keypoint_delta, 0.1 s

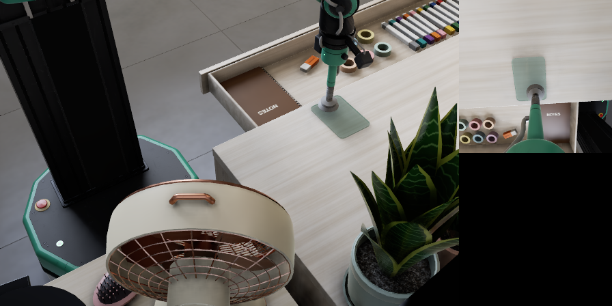R 185 827 871, 1 100 0, -85 1 -52, 40. Camera 1597, -3 75 67, 100 4 0

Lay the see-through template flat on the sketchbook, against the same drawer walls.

R499501500468501480537500521
